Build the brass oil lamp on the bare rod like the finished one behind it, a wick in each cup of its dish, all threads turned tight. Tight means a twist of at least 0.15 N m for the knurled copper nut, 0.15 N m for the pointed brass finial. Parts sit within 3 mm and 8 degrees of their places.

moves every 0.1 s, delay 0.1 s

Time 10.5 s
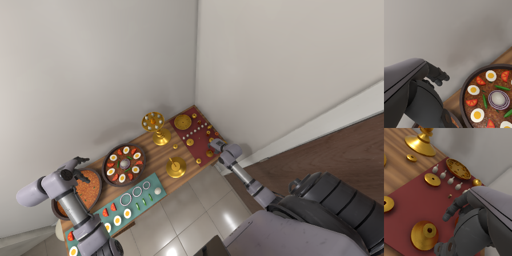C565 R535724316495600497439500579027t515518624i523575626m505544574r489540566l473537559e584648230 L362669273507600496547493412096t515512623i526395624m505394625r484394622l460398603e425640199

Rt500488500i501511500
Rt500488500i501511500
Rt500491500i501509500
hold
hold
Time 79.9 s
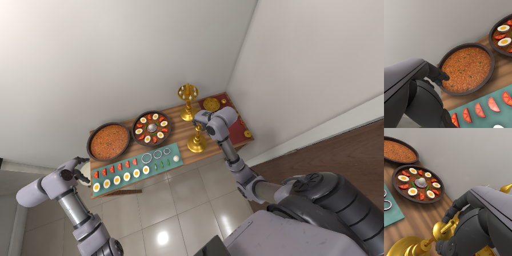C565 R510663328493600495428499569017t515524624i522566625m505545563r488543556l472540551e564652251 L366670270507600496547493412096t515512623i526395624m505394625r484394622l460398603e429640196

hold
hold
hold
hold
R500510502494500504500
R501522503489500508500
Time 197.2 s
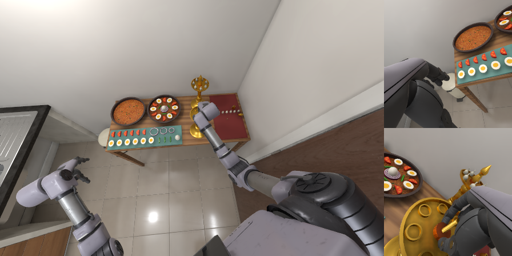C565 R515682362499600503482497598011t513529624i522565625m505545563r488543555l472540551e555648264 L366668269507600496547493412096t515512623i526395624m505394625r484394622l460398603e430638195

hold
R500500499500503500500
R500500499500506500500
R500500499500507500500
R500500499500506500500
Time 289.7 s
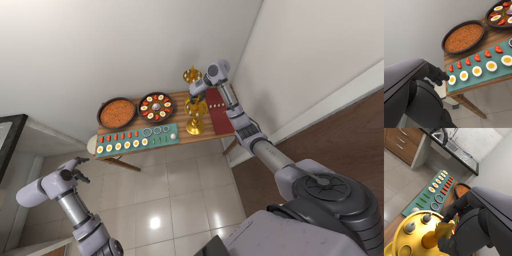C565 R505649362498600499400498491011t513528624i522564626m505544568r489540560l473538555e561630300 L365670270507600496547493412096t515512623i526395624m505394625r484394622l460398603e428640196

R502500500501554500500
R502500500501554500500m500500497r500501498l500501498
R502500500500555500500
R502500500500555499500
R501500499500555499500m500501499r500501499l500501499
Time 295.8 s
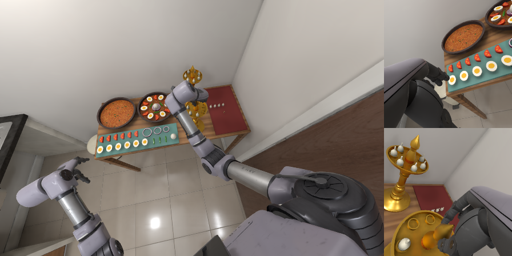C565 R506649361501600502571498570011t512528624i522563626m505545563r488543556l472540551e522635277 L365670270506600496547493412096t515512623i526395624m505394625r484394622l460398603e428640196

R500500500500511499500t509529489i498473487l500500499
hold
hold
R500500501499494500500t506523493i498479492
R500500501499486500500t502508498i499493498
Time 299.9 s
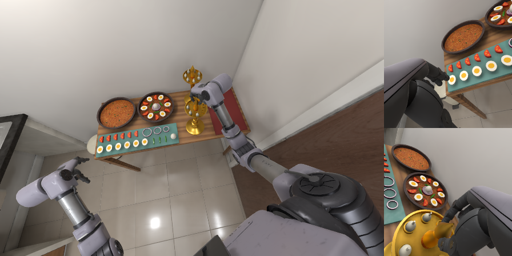C565 R506649362498600501431498573010t513529624i522564625m505543565r488541557l473539552e558641286 L365670270507600496547493412096t515512623i526395624m505394625r484394622l460398603e428640196

R501500499500555499500
R500500499500556499500
R500500499500555498500
R500500499500555498500
R499500499500555499500
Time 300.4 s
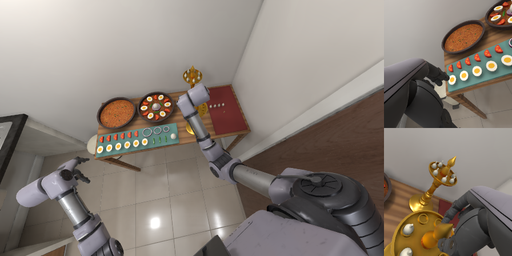C565 R507649362500600502537498593011t512528624i522563625m505544563r488542556l472540551e528640273 L365669270506600496547493412096t515512623i526395624m505394625r484394622l460398603e428640196

R499500499500554499500
R499500500500551499500t508528490i498475489m500501500r500501500l500501499
R499500500500533499500
R500500501500511499500
hold
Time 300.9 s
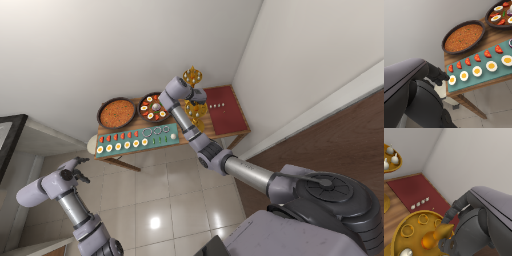C565 R506649361502600502588497548011t512528624i522563625m505545563r488543556l472541551e519630281 L365670270506600496547493412096t515512623i526395624m505394625r484394622l460398603e428640196

R500500501499500500500
Rt509527490
R500500501499498500500t507521493i498481492
R500500501500494500500t502507498i499493498
R500500501500486500500t499500500i500501500
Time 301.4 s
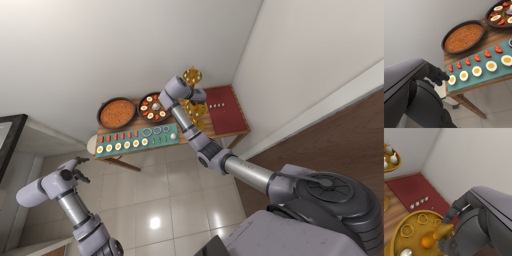C565 R506649361502600502587497549011t512528624i522563625m505545563r488543556l472541550e519630281 L365670270507600496547493412096t515512623i526395624m505394625r484394622l460398603e428640196

R501500501499468501500t499500500
R501501501499451501500t499500500i500501500
R502501501500444500500t500500499
R501500502501443500500t500499500i500502500
R501500502501442500500
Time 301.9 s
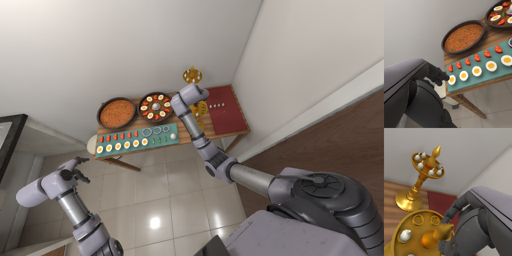C565 R506649362500600502521498598015t511525624i522566625m505545563r488543556l472541550e531641272 L365670270507600496547493412096t515512623i526395624m505394625r484394622l460398603e428640196

R500500502500442500500t501499500
R500500502500443501500t501499500i500499500m500499502r500499501l500499501
R499499502500441501500t502500500i500501500m500499505r500499505l501498505
R499500500500441501500t502500500m500500506r500498506l501497505
R499499500499442501500m500500506r500498506l501498505
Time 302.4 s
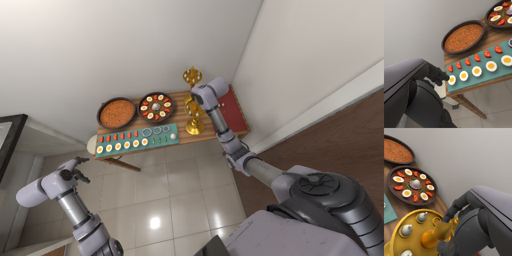C565 R506649363499600502424498565017t513524624i522567625m505544567r488542560l473538554e558641285 L365670270507600496547493412096t515512623i526395624m505394625r484394622l460398603e428640196

R499499500499442501500t502500500m500500505r500499505l500499504
R499499501499442501500m500499505r500499504l500500504
R499499501499443501500
R498499500499446501500l500500501
R498498499499466501500
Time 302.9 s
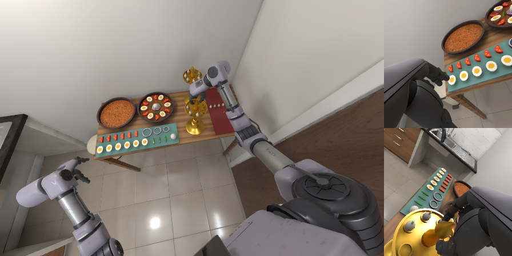C565 R505649363498600500403498475017t515524624i522569625m505544574r489540566l473538559e560630301 L365670270506600496547493412096t515512623i526395624m505394625r484394622l460398603e428640196

R499499499499487500500
hold
hold
Ri500499500
Rt500504500i500496500
hold
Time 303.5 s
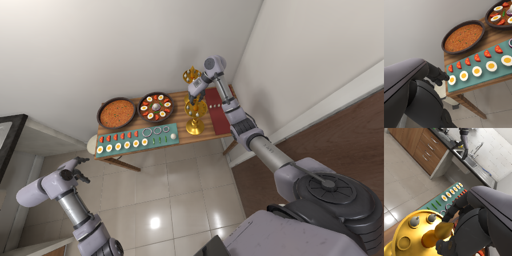C565 R505649363498600499410498456017t515524624i522568625m505544574r489540566l473537559e554624306 L365670270507600496547493412096t515512623i526395624m505394625r484394622l460398603e428640196

Ri500501500
Rt500500501
Rt501508498i499489497m500500499r500500499
Rt502519494i498478493m500500497r500500497l500500498
Rt503527490i498472489
R501500500500502500500m500500497r500500497l500500497
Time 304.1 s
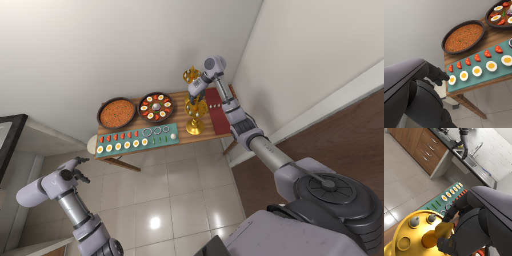C565 R505649363498600499410498456010t514529624i522565625m505544571r489540563l473537558e554624306 L365670270507600496547493412096t515512623i526395624m505394625r484394622l460398603e428640196

R501500501500513500500i498473489m500500497r500500497
R501500501500526500500m500500497l500500498
R502500501500540500500m500500497r500500497l500500498
R502500501500549500500m500500497r500501497l500500498
R502500501501554500500
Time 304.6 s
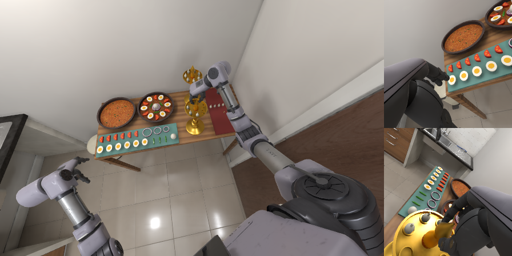C565 R506649362498600499400498509010t513530624i522565625m505544567r489540559l473537554e563633297 L365670270507600496547493412096t515512623i526395624m505394625r484394622l460398603e428640196

R502500501501556500500t506525491m500500497r500501498l500501498
R502500500501555500500
R501500500500554500500m500501497r500501498l500501498
R501500500500555499500
R501500500500555499500
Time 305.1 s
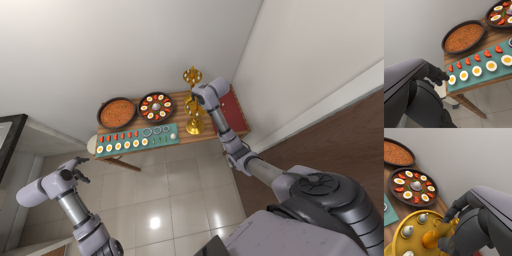C565 R506649362498600501457498590010t513529624i522564625m505545563r488542556l473539552e548644278 L365670270506600496547493412096t515512623i526395624m505394625r484394622l460398603e428640196

R501500499500555498500t506526490r500501499l500501499
R500501499500555498500
R500501499500555498500
R500500499500554499500
R499500499500555499500
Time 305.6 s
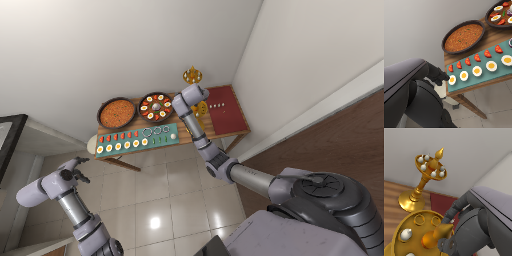C565 R506649361500600502555498584011t513528624i522563625m505545563r488543555l472539551e525637274 L365670270506600496547493412096t515512623i526395624m505394625r484394622l460398603e428640196

R499500500500551499500
R500500500500532499500
hold
Rt508527490i498476489l500501500
R500500501499500500500
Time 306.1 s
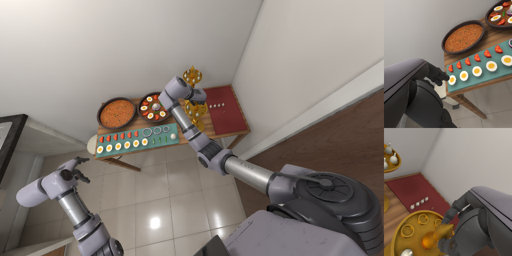C565 R506649361502600502588497548011t513528624i522563625m505545563r488543555l472540551e519630281 L365670270506600496547493412096t515512623i526395624m505394625r484394622l460398603e428640196

hold
hold
R501500500500494500500t506521494i498481493
R501500501500486500500t502507498i499493498
R501500501500468500500t499500500i500501500
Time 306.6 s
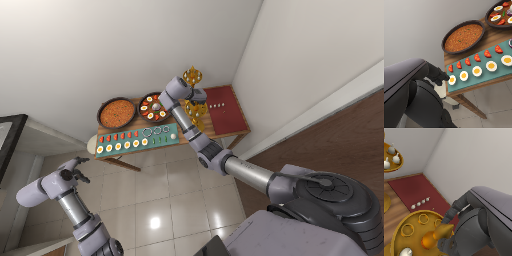C565 R506649361502600502585497553011t513528624i522563625m505545563r488543555l472540551e519631281 L365670270507600496547493412096t515512623i526395624m505394625r484394622l460398603e428640196

R501501502500451500500t499500500
R501501501500445500500t500500499i500501500
R501500501500444500500t500500499i500501500
R501499502500442501500t500499500i500502500
R501500502500444501500t500499500
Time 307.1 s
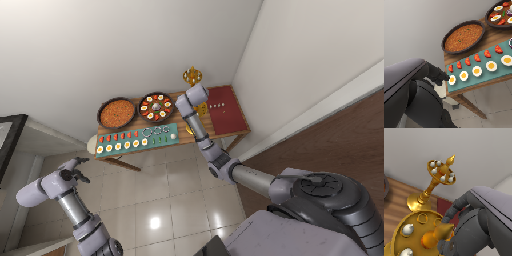C565 R506649362500600502499498600015t512525623i522566625m505545563r488543555l472540551e535643273 L365670270507600496547493412096t515512623i526395624m505394625r484394622l460398603e428640196

R500500502500442501500
R499500501500442501500t501499500m500499504r500499504l500499503
R499499501500442501500t502500500m500499506r500499505l501498505
R499499501499442501500t502500501m500500507r500499505l501498506
R499500501499443501500m500500506r500499506l500498505
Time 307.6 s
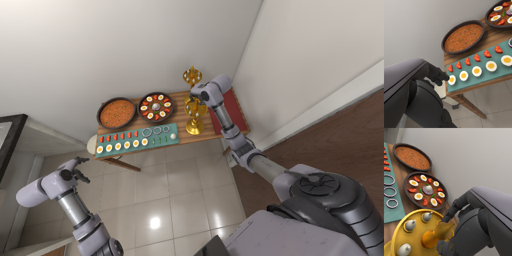C565 R506650363499600502412498547016t514524624i522567625m505544568r488542560l473538556e561639289 L365670270507600496547493412096t515512623i526395624m505394625r484394622l460398603e428640196

R499500501499442501500m500500505r500499505
R499499500498443500500r500499504l500500502
R499499500498446500500l500500501
R499498500499466501500m500500501
R500499499499488501500
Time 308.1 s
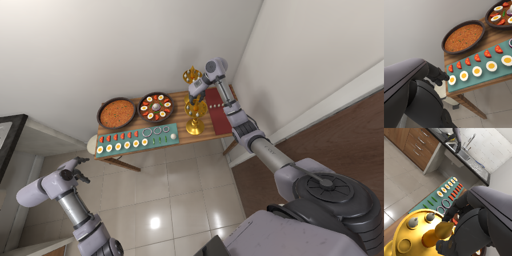C565 R505649363498600499408498460016t514525625i522568625m505544573r489540565l473538559e557626304 L365669271506600496547494412096t515512623i526395624m505394625r484394622l460398603e428640196

hold
hold
Rt501503500i500499500m500500501r500500501
Rt501506500i500496500
hold
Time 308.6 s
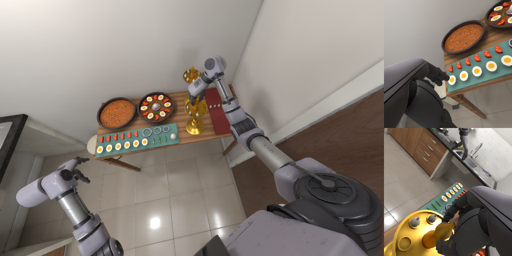C565 R505649362498600498410497456014t515527625i522567626m505544574r489540566l473538559e555624306 L365670270507600496547493412096t515512623i526395624m505394625r484394622l460398603e428640196

Rt500501500i500499500
Rt501512497i499489497m500500498r500500499l500500499
Rt502524491i498477491m500500497r500500497l500500498
R500500501500502500500t503532487i497469486l500500497
R500500501500513500500t504531487m500500497r500500497
R500500501501527500500t505531487i498469486m500500497r500500497l500500498
R501500501501541499500m500500497l500500498
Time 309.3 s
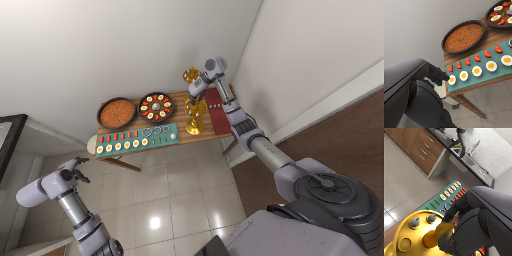C565 R505650362498600498405497468009t513530624i522566625m505544571r489540563l473538556e559628303 L365670270507600496547493412096t515512623i526395624m505394625r484394622l460398603e428640196

R501500501500551500500m500500497r500500497l500500498
R501500501500556500500
R501500501501557500500m500500497r500501497l500501498
R501500501501558500500
R502500501501557500500t508531487m500500497r500501498l500501498
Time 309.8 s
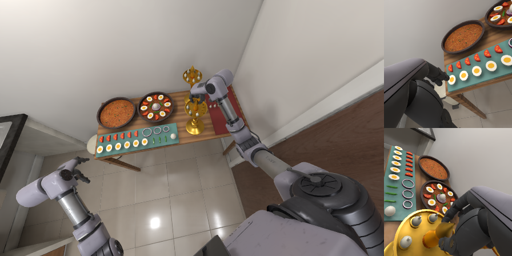C565 R506650362498600500419498559009t512530624i522565625m505544566r488541558l473538553e558641285 L365670270507600496547493412096t515512623i526395624m505394625r484394622l460398603e428640196

R502500501501558499500
R502500500501557498500t509532487m500501498r500501498l500501499
R501500500500557498500
R501500500500554499500
R501500500501542499500
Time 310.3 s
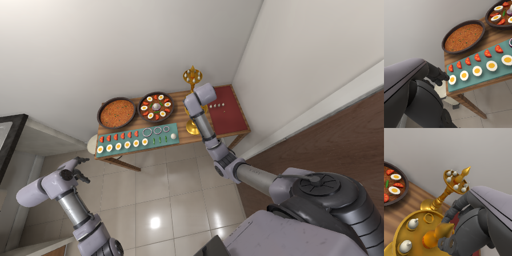C565 R506650362499600501502499600010t513529624i522564625m505545564r488542556l472539552e535642273 L365669270506600496547493412096t515512623i526395624m505394625r484394622l460398603e428640196

R501500500501528498500
R501500500500522498500
R501500500500520499500
R501500500500520500500
R501500500500520500500
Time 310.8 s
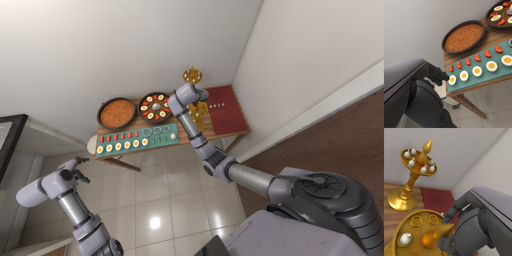C565 R506650361501600502555498583011t513529624i522564625m505545563r488542556l472539552e524637274 L365670270506600496547493412096t515512623i526395624m505394625r484394622l460398603e428640196

R501500500500521499500
R501500500500521499500
R501499500500520500500
R501499500500518500500
R501500500500512499500
